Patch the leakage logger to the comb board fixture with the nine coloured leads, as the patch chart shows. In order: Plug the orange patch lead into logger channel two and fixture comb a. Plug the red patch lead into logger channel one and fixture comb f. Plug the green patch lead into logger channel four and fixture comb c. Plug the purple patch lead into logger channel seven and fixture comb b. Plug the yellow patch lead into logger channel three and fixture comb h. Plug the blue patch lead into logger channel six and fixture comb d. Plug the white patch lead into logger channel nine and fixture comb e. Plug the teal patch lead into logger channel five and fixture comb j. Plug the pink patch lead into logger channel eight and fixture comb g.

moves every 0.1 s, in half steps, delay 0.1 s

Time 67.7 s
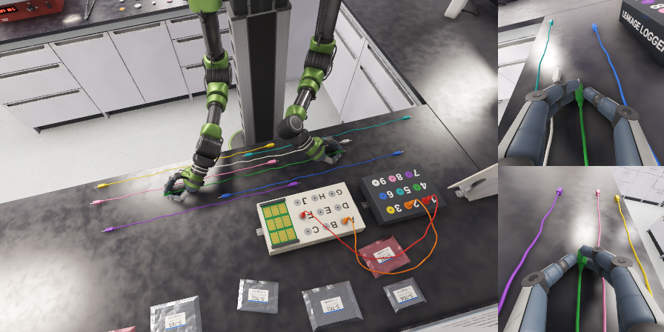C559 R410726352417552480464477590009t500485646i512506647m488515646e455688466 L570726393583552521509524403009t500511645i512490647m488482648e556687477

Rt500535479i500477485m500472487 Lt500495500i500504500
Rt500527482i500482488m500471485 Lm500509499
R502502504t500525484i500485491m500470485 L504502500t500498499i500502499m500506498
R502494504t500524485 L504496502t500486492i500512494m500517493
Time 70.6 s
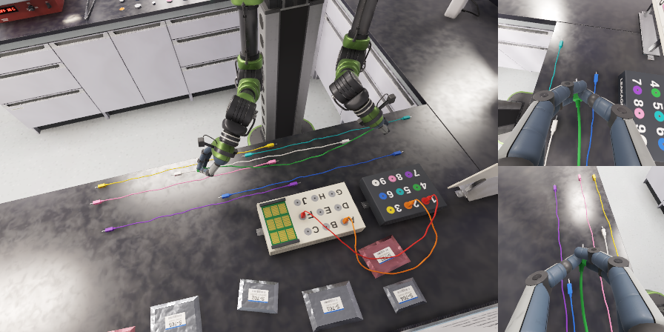C559 R453691359433574491484497599000t500492644i512499643m488514646e495687459 L608691398563574523531503405000t500504644i512499644m488484647e594685477

B501531500
B500516501
hold
hold
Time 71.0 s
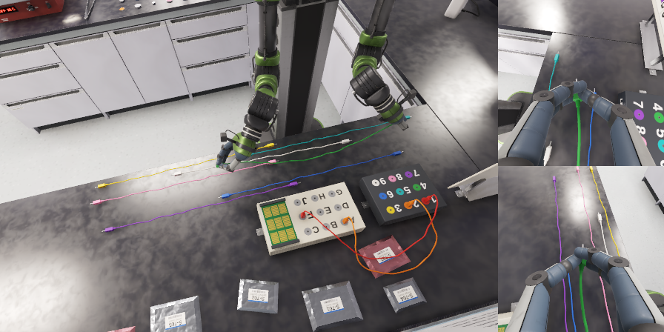C559 R465691361433573491484497599000t500492644i512499643m488514646e503687461 L619691400563574523531503405000t500504644i512499644m488484647e602685479

hold
hold
Lt500490495m500518492
hold
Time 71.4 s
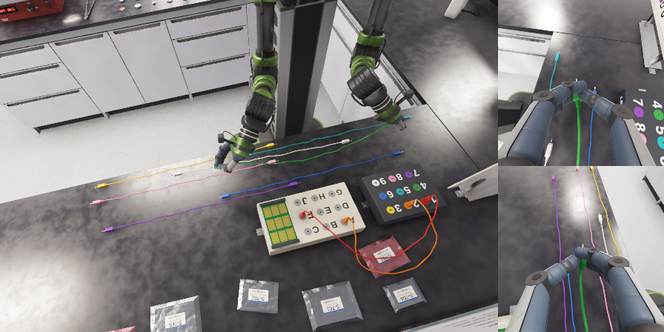C559 R462691361433574492484497599000t500492644i512499643m488514646e503687461 L616691400564573523531503405000t500504644i512499644m488484647e602685479

hold
hold
hold
R506496500498504496500 L500494498496498502500
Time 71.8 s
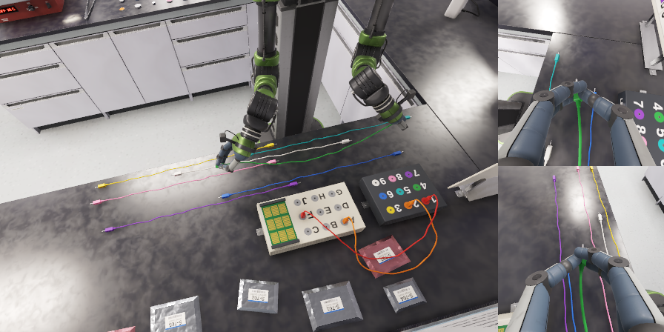C559 R463691361433574491484497599000t500492644i512499643m488514646e503687461 L617691400564574523531503405000t500504644i512500644m488484647e602685479

R518490497494508492500t500508497m500481491 L504490494494494506500
R534480491490516486500 L509482484486486512500
R549474486485524479500 L511476476481480517500
R559468482483530473500 L513470470475476523500
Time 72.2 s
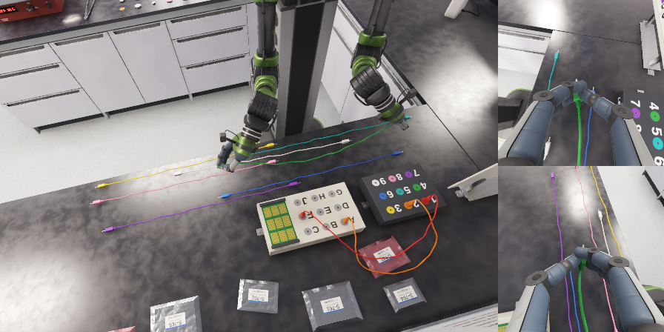C559 R466690360436577493489501599000t500491645i512499643m488513646e503687458 L618690398560577522535500406000t500504644i512500644m488484647e602684476

R563466480481534469500 L511466468473474525500
R565464480479534469500 L513466468473474525500
R567464480479536469500 L513464466473474525500
R567464480479536469500 L513464466473474525500
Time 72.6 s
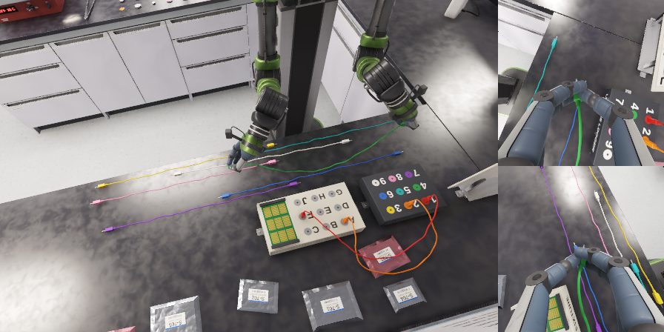C559 R475686358447585495506510599000t500491645i512499643m488513646e504685452 L619685394548586519547493412000t500504644i512500644m488484647e603682471

R569464480479536467500 L513464466471472525500
R567464480479534467500 L513466468471472525500
R567464482479534467500 L513466468471472525500
R567464482479534469500 L511466468471472525500
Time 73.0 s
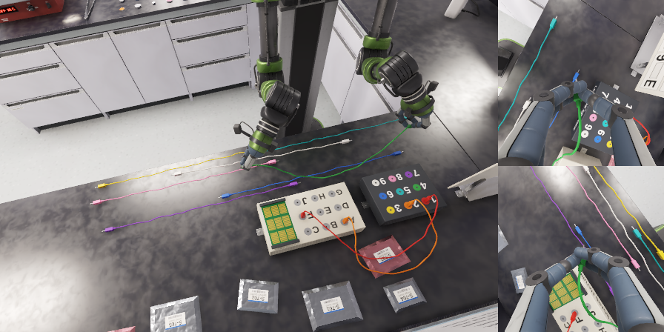C559 R487680354463593493531519593000t500491645i512499643m488513646e507682443 L621680387532594510563487423000t500504644i512500644m488484647e604679464

R567466482479536469500 L513464466471472525500
R567466482479536469500 L511466468473472525500
R567466480479536467500 L513466468473474525500
R567466480479534467500 L511466468473474525500
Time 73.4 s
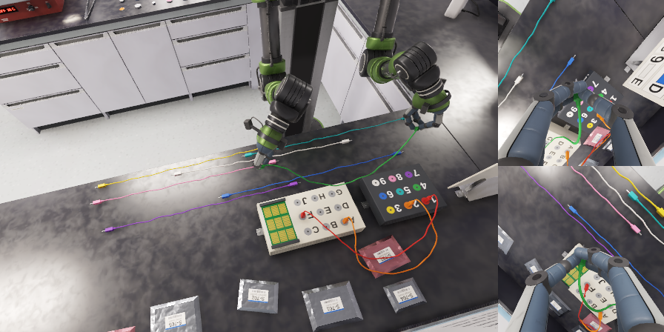C559 R497675351476596489549522584000t500491645i512499643m488513646e509680438 L622675382519598500574485435000t500504644i512500644m488484647e606678460

R567466480479534469500 L513466468471474525500
R567466482481534469500 L511466468471472525500
R567466482481534469500 L513466468471472525500
R567466482479536467500 L511466468471472525500
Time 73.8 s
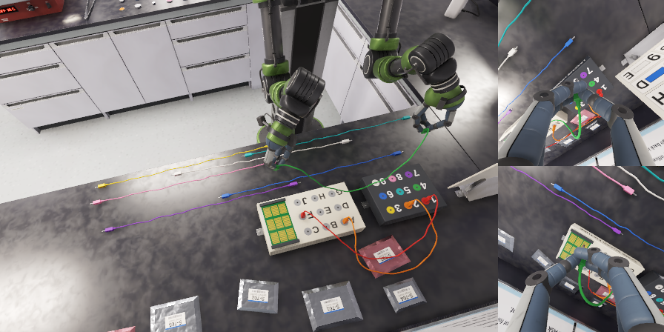C559 R510669347492598480570520569000t500491645i512499643m488513646e514677432 L624669375505599484586488450000t500504644i512500644m488484647e609675455

R565468480479534469500 L511468466473472525500
R561474470483532471500 L512474456477476523500
R558484454491526478500 L512484440483480519500
R551500424500518486500 L515500414495486516500
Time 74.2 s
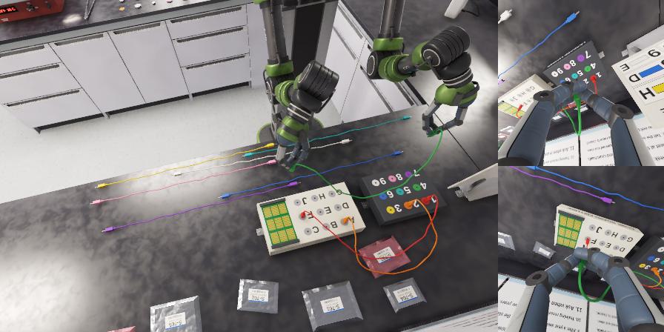C559 R519665344503596471583514554000t500491645i512499643m488513646e516675429 L625665370496596472593493464000t500504644i512500644m488484647e611674453

R544516397508510494500 L514516390506492510500
R538528377514504500500 L517528373514496508500t500490496m500518492
R535534367518502503500t500513494i500494497m500480490 L517534363518498505500t500487494i500510495m500521490
R533536365520500505500t500516492i500492495m500477488 L515536362520500505500t500484491i500512493m500523488
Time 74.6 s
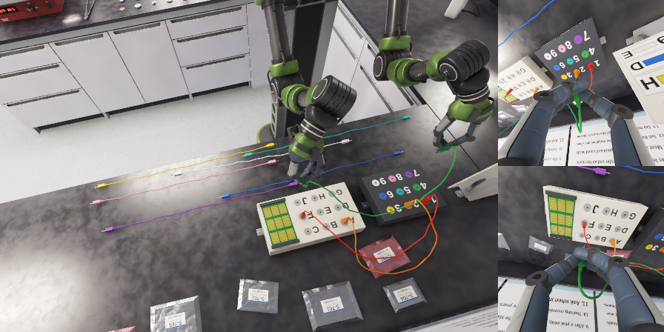C559 R527667329506596473588508547000t500491645i512499643m488513646e520667419 L628666354491595472595500470000t500504644i512500644m488484647e613666443

R529538373516500505500t500519490i500490494m500475487 L513540372516500505500t500480488i500515491m500525487
R517548403506500502500t500522488i500488493m500473485 L507550410506500502500t500477486i500516490m500527486
R504562438494500498500t500525486i500487492m500471483 L501564458494500498500t500475484i500518489m500530484
R489580482480500495500t500526484i500486491m500469482 L493580516480500495500t500474483i500519488m500531483
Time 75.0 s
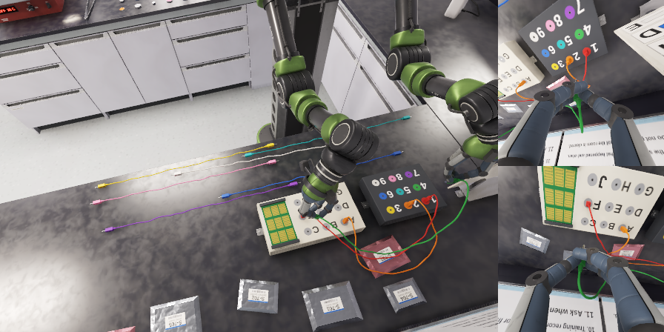C559 R532673308503598483588506547000t500492644i512497642m488513645e524652404 L630673333488598481595506470000t500504643i512501644m488485647e615652429

R477590515468498493500t500525485 L488590562468500491500
R475594539458498491500t500526482i500489493m500482492 L491592590458500491500t500479488i500514492m500528486
R476588549454500488500t500521487i500493496m500486495 L498588600456500488500t500485492i500509494m500523489
R486580548458500491500t500516491i500497498m500490497 L503580594458500491500t500490496i500505497m500519492
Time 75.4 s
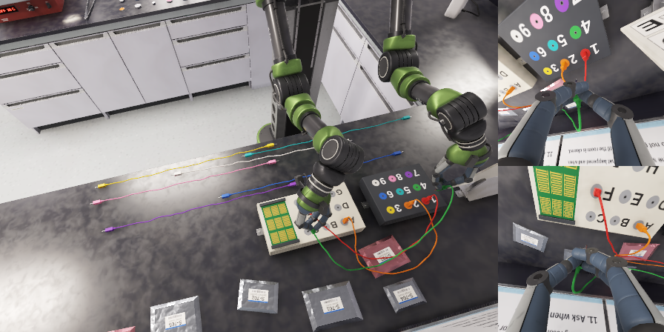C559 R530687307507595470588509547000t500494644i512496641m488508643e521662412 L629687337492594468595498470000t500504643i512503643m488485647e613665442

R495572542464500491500t500511494i500499500m500492498 L507570580464500493500
R507558530474500495500 L506558556474500495500t500491496i500505497m500518492
R513546522484500495500i500498499 L505546534484500497500t500490495i500506497
R516532513 L501532516
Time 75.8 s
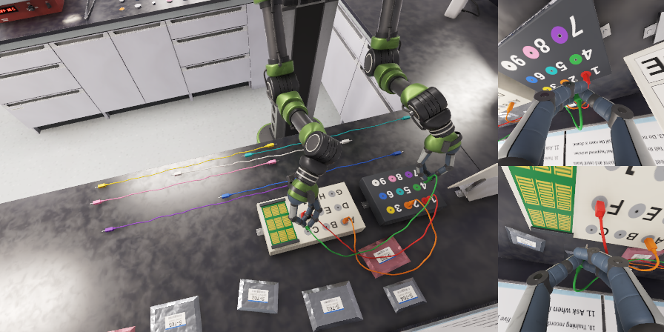C559 R528700313512586450589514544000t500494643i512499643m488509645e516676431 L630700351497585448595487472000t500505644i512501644m488485647e612682468

R514520506496500500500t500512494i500497499 L500520506
R508512504 L500510502
hold
R502500504
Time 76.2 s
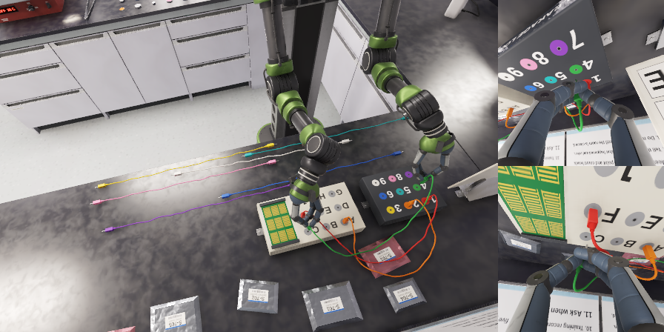C559 R530703314512584448589515544000t500494643i512499643m488509645e516677433 L630703352497584446595486472000t500505644i512501644m488485647e612682470

Ri500496498m500491497
hold
hold
L500504502500500498500
L500508502502500496500
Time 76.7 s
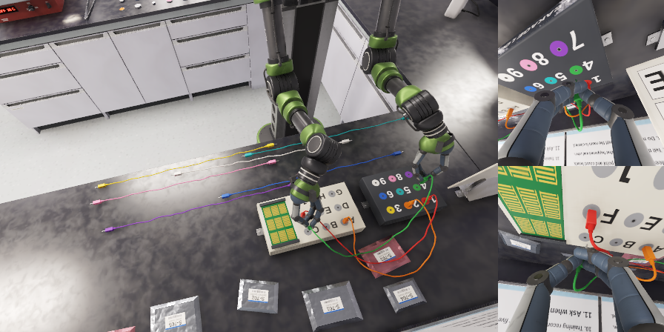C559 R531704314512584447589515544000t500494644i512499643m488509645e516677433 L630703352497584446595486472000t500505644i512501644m488485647e612682470

L500516502502500492500
L500520502502500490500
L500522502502500490500
L500520502
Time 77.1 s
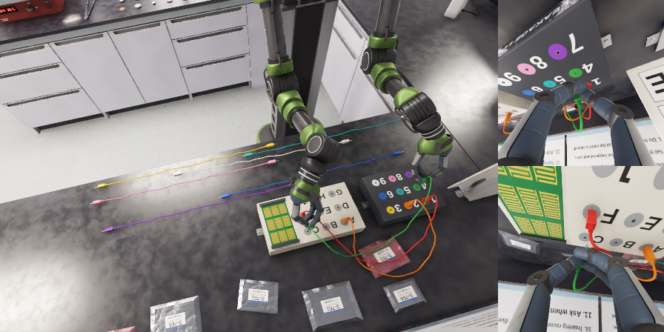C559 R531704314512584447589515544000t500494644i512499643m488509645e516677433 L630705352500585447595483472000t500505644i512501644m488485647e612682470

L500516502502500496500
L500516502
L500512502
L500510500
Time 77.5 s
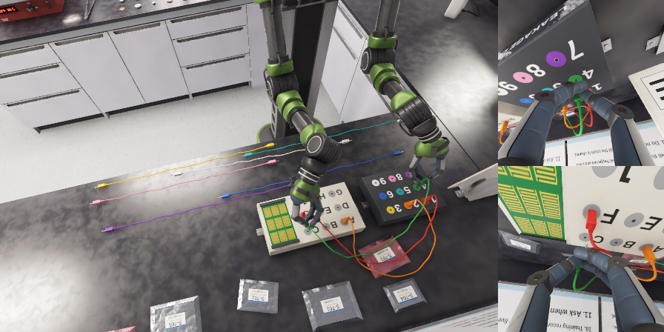C559 R531704314512584447589515544000t500494644i512499643m488509645e516677433 L630709352502586448594480472000t500505644i512501644m488485647e611682470

hold
Lt500487494i500507496m500518492
Lt500484492i500510495m500521491
Lt500481490i500512493m500523489
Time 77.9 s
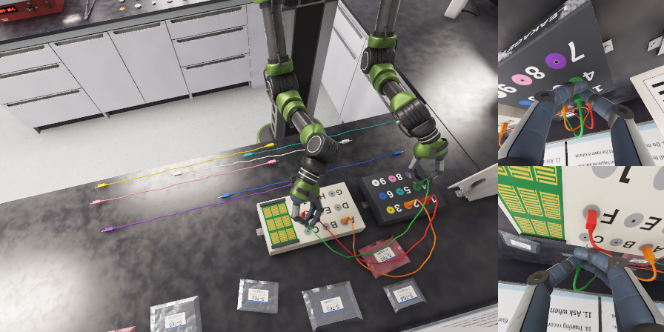C559 R531704315512584447589515544000t500494644i512499643m488509645e516677433 L630710352503586448594480472000t500505644i512501644m488485647e611682470

Lt500478487i500514491m500526487
Lt500476485i500516490m500528486
L500502504t500473482i500518488m500531483
L500506502500500502500t500476485i500516490m500529485
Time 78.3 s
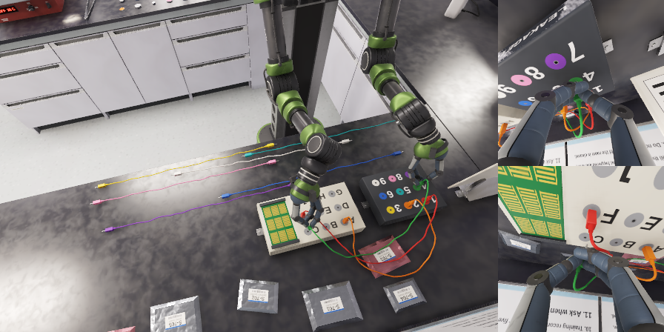C559 R531704314512584447589515544000t500494644i512499643m488509645e516677433 L630710352503586448594480472000t500504644i512503643m488485646e611682470

L500510502t500481490i500511493m500525488
L502516500498500504500t500479488i500513492m500528486
L502520500t500476485i500516490m500530484
L502524500498500504500t500474483i500517489m500531483
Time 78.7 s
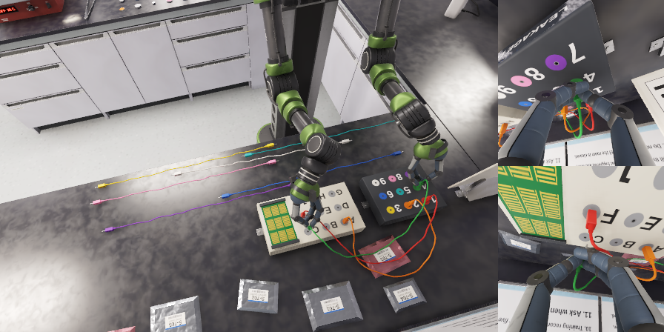C559 R531704315512584447589515544000t500494644i512499643m488509645e516677433 L630711352502585448594481472000t500504644i512503643m488485646e611682471

L502526498498500504500
L502524498
L502522498t500475484
hold
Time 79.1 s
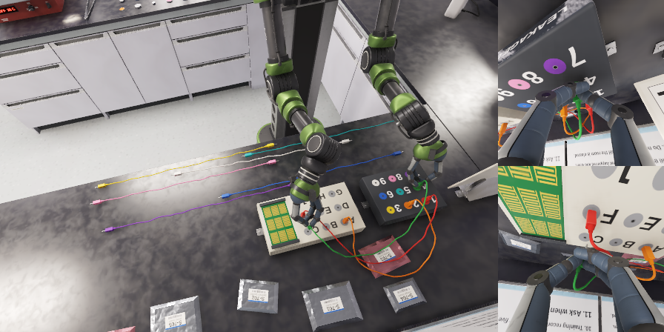C559 R531703315512584447589515544000t500494644i512499643m488509645e516677433 L630712351500584446594482472000t500503643i512503643m488485646e612683471

Lt500473481m500529487
hold
hold
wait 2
L500514500
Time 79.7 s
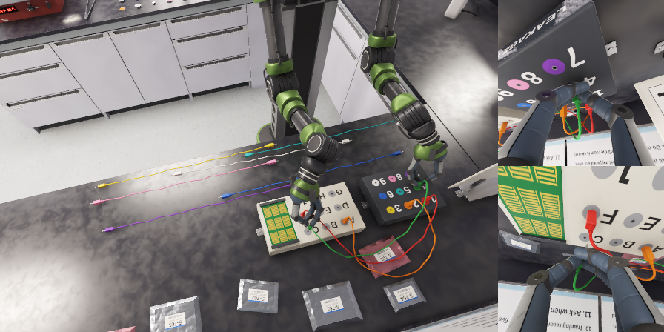C559 R531703315512584447589515544000t500494644i512499643m488509645e516677433 L631713351499584446595483472000t500502642i512503643m488484646e612683471

L500508500
L500502502
L500496502502500500500
L500496502
hold
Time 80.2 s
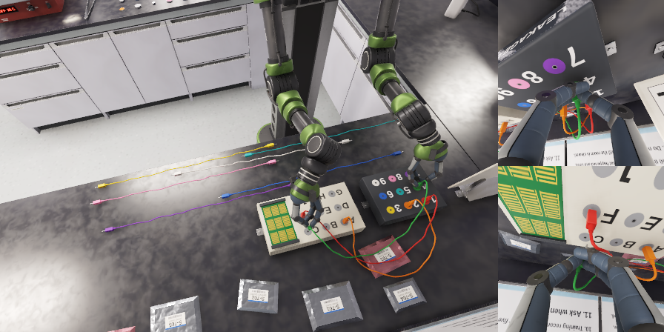C559 R531704314512584448589515544000t500494644i512499643m488509645e516677433 L631712351499584447595483472000t500502642i512503643m488484647e612683471

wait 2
Lt500486492i500509495m500516494
L500500502t500499500i500501500m500501500
Lt500501500i500499500m500499500
Lt500502500i500498500m500497500
Lt500503499i500497499m500497500
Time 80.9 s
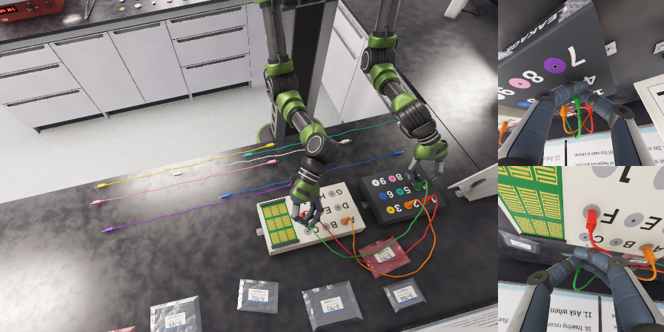C559 R531704315512584447589515544000t500494644i512499643m488509645e516677433 L630712352499584447595483472000t500505643i512501644m488482647e612683472

Lt500509501i500488501m500493500
L498492502t500511502i500485502m500494499
L496484502500500502500t500511502i500485503m500497499
L494478502500500504500t500507501i500490502m500502499
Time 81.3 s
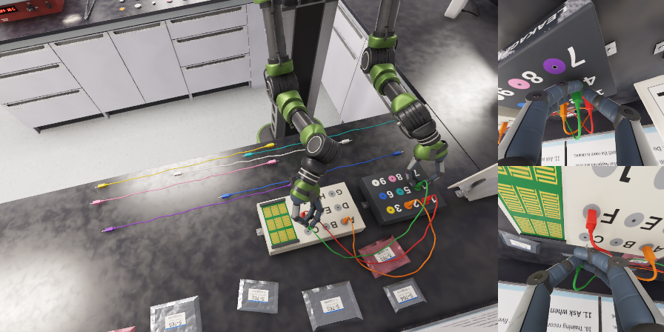C559 R531704314512584447589515544000t500494644i512499643m488509645e516677433 L630712351499585447595483472014t500513644i512490645m488476647e612683472

L494478502t500504501m500505500
L496482502i500497501m500506500
hold
hold
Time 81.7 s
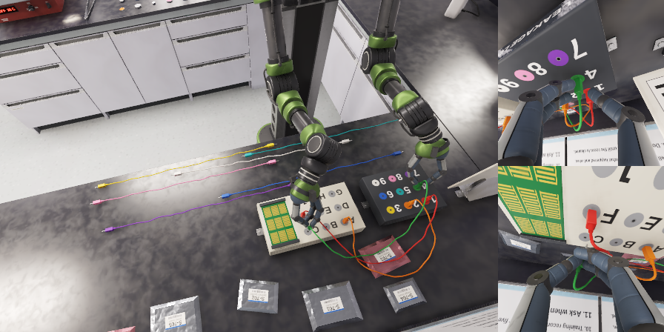C559 R531704314512584447589515544000t500494644i512499643m488509645e516677433 L630709351498585447595485472020t500519645i512483646m488480647e612683471

Li500499500
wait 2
R500500502496500502500
R500500504492500504500
R502504504486500509500
R500506506482500513500
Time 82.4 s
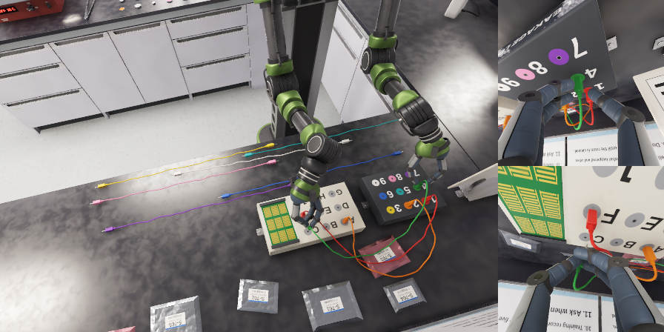C559 R531704314511583446588517543000t500494644i512499643m488509645e516678435 L629709351498585447595485472020t500519645i512482646m488482646e612683471

R502510506479500515500
R502510506477500515500
R502512506480500513500
R502514508484500511500
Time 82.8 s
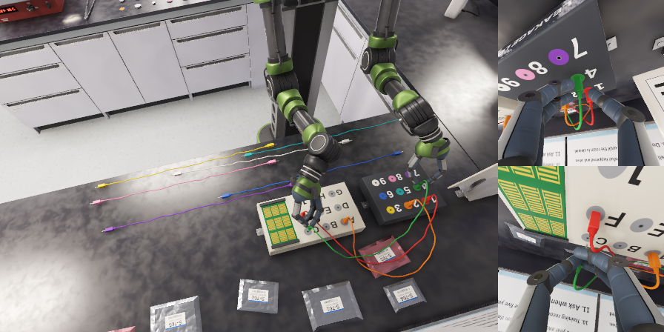C559 R531705315505577437587528541000t500494644i512499643m488509645e516680439 L630709351498585447595485472020t500519645i512482646m488482646e612683471

R502512506488500508500 L498498502
R502510506492500506500t500514493i500495498m500490496
Rt500517490i500493496m500487494
Rt500520488i500490495m500484493
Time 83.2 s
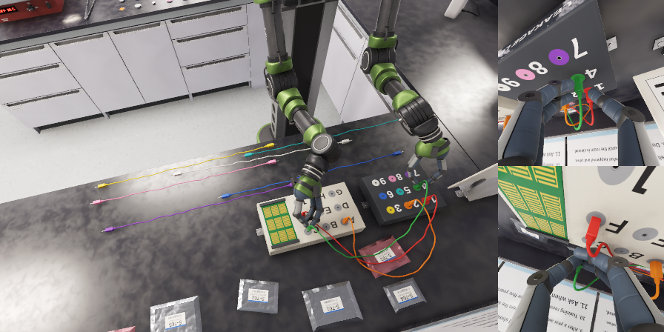C559 R531707315501573432585535539000t500494644i512498643m488509645e516681441 L629709351498585447595485472020t500519645i512482646m488482646e612683471

Rt500523485i500488493m500482491
Rt500518489i500492496m500486493
Rt500513494i500497499m500490496
Rt500512494i500498499
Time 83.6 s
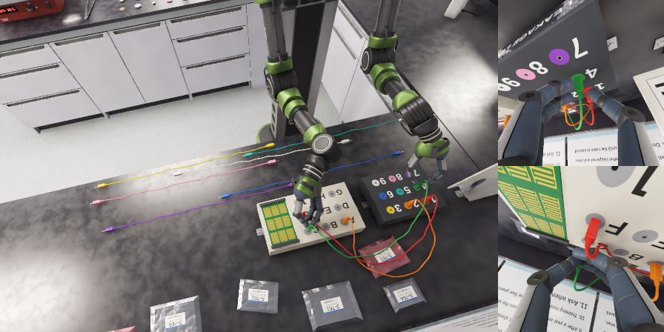C559 R531707315501573431585535538000t500494643i512497642m488509645e516681442 L629709351498585447595485472020t500519645i512482646m488482646e612683471

hold
hold
R500502502
R498504502
R498508502
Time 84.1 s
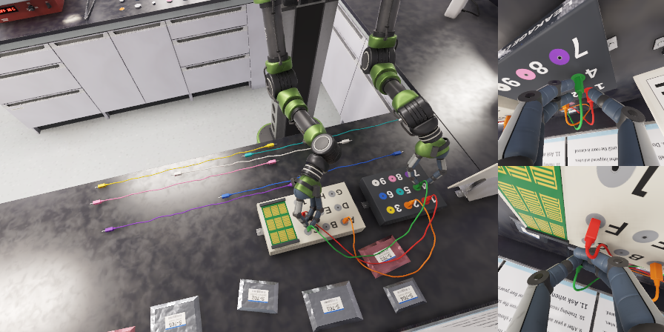C559 R531707315501573431585535538000t500494644i512498643m488509645e516681442 L629709351498585447595485472020t500519645i512482646m488482646e612683471

R498510502
R500510502
R500508502
hold
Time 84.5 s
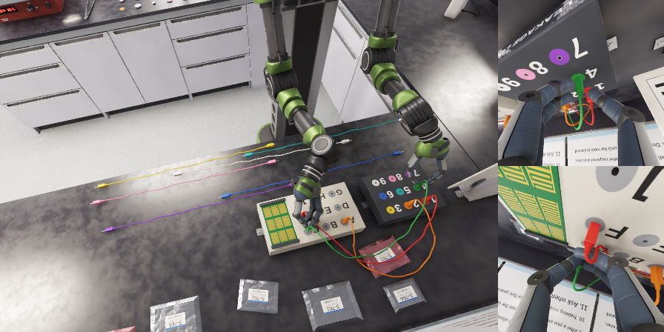C559 R531709315501573431585535538000t500494644i512498643m488509645e516681442 L629709351498585447595485472020t500519645i512482646m488482646e612683471

Rt500514493i500495498m500489496
Rt500518490i500492496m500487494
Rt500521488i500490495m500484493
Rt500523485i500488493m500481491
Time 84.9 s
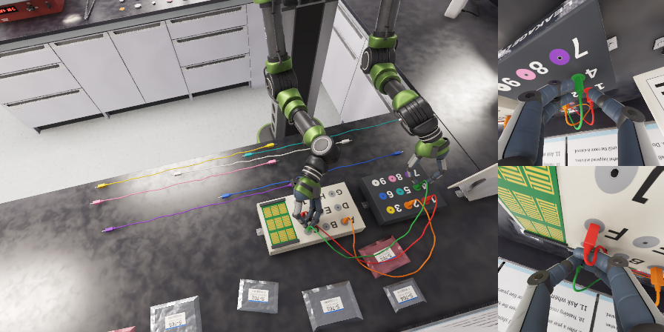C559 R531709315501572431585535538000t500494644i512498642m488509645e516681442 L629709352498585447595485472020t500519645i512482646m488482646e612683471

Rt500526483i500486492m500479490
Rt500529480i500484491m500476488
Ri500485491
R500504502m500476487
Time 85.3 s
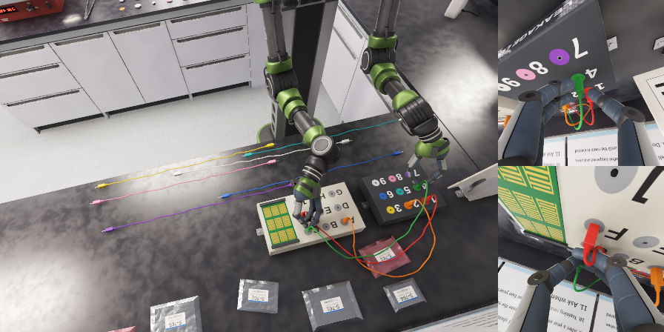C559 R531709315501572431585535538000t500495644i512496642m488509645e516681442 L629709351498585447595485472020t500519645i512482646m488482646e612683471

hold
R500508502
R500510502
R498514502
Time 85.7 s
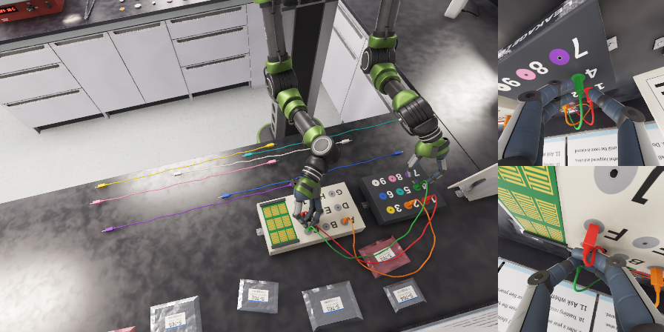C559 R531710315501572431585536538000t500495644i512496642m488509645e516681442 L629708352498585447595485472020t500519645i512482646m488482646e612682471

R498514502
hold
R500510502
hold
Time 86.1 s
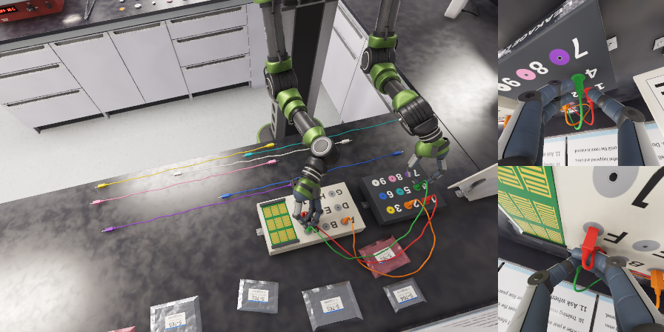C559 R531710315501572431585536538000t500495644i512496642m488509645e516681442 L629708352498585447595485472020t500519645i512482646m488482646e612682471

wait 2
R498510502
hold
R498514504
hold
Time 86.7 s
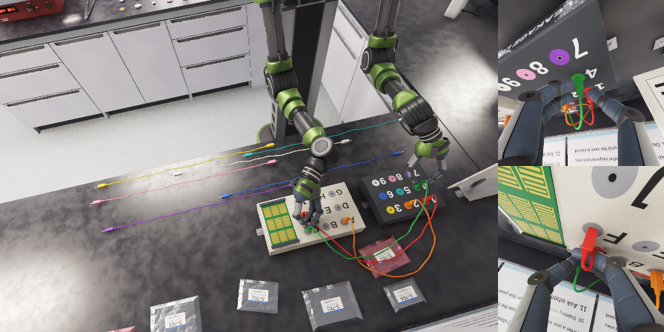C559 R531711315501572430585536538000t500495644i512495642m488509645e516681442 L629708352498585447595485472020t500519645i512482646m488482646e612682471

hold
hold
R498508502
hold
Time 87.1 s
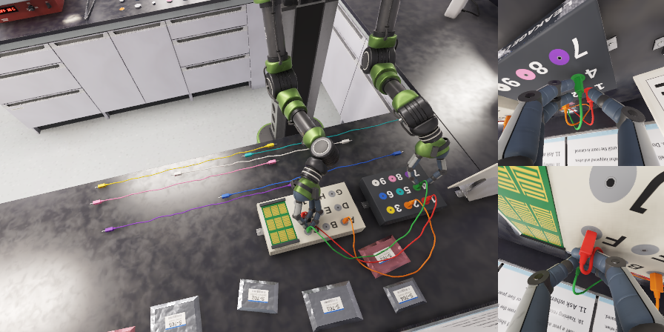C559 R531712316501572431585535538000t500494644i512495642m488509645e516681442 L629709351498585447595485472020t500519645i512482646m488482646e612682471

hold
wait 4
R498504502t500525483i500490493m500480490
R500500502t500509493i500503499m500492496
Rt500492500i500518504m500505501
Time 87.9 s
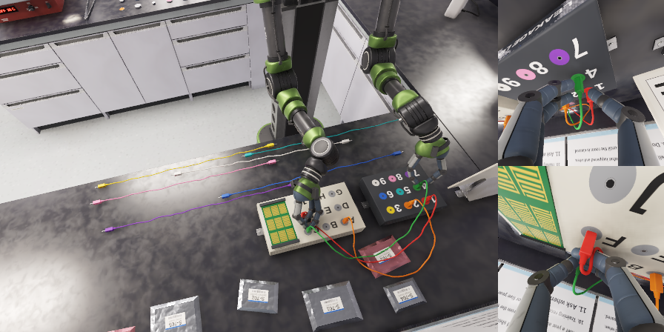C559 R531712316501572431585535538000t500494644i512496642m488509645e516681442 L629709352498585447595485472020t500519645i512482646m488482646e612682471

Rt500487502i500522505m500509502
Rt500486503i500523506m500512503
Rt500491502i500519504
R498494500506500496500i500516502m500503500
